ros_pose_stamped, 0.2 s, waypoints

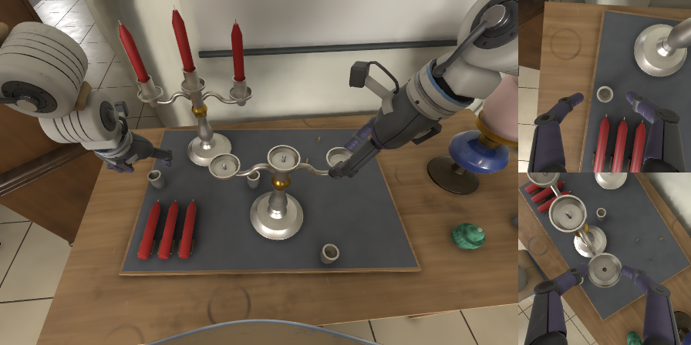R 352 -144 222, 21 31 -93, 83 -56 -1, 49, tips 0 -33 146, 0 33 146. L 437 247 96, 37 7 -93, 19 -98 0, 65, tips 0 41 146, 0 -40 147. Base. Head -1 54. Camera 99 -1 529, 59 -1 -81, -1 -100 0
right_pose: {position: {x: 0.3523, y: -0.1444, z: 0.2223}, orientation: {x: -0.869, y: -0.458, z: -0.167, w: 0.092}}
right_gripper: {position: 0.0487}
right_thumb: {thumb_x: 0.0000, thumb_y: -0.0328, thumb_z: 0.1459}
right_index: {index_x: 0.0000, index_y: 0.0326, index_z: 0.1464}
left_pose: {position: {x: 0.4366, y: 0.2474, z: 0.0961}, orientation: {x: -0.977, y: -0.092, z: -0.192, w: 0.019}}
left_gripper: {position: 0.0646}
left_thumb: {thumb_x: 0.0000, thumb_y: 0.0410, thumb_z: 0.1463}
left_index: {index_x: 0.0000, index_y: -0.0402, index_z: 0.1467}
base: {forward: 0.0000, left: 0.0000, turn_left: 0.000}
head: {pan: -0.012, tilt: 0.937}

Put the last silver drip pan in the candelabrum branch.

right_pose: {position: {x: 0.3516, y: -0.1444, z: 0.2140}, orientation: {x: -0.871, y: -0.453, z: -0.169, w: 0.088}}
right_gripper: {position: 0.0340}
right_thumb: {thumb_x: 0.0000, thumb_y: -0.0232, thumb_z: 0.1440}
right_index: {index_x: 0.0000, index_y: 0.0197, index_z: 0.1436}
left_pose: {position: {x: 0.4364, y: 0.2473, z: 0.0964}, orientation: {x: -0.977, y: -0.092, z: -0.191, w: 0.019}}
left_gripper: {position: 0.0643}
left_index: {index_x: 0.0000, index_y: -0.0402, index_z: 0.1468}
base: {forward: 0.0001, left: 0.0010, turn_left: 0.000}
head: {pan: -0.001, tilt: 0.938}
